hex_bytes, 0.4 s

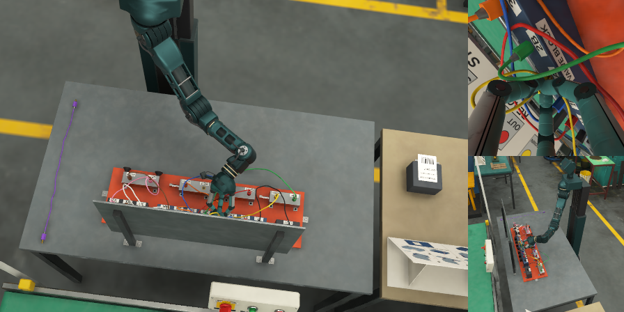R 57 1831 535, -11 68 -72, 90 38 22, 0, tips 0 -10 151, 1 0 146, -11 7 152. Base. Camera 1927, 6 92 38, 100 -6 0

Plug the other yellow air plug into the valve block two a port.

800800800800800800DCE8006568C59B78F891764390592E800800800
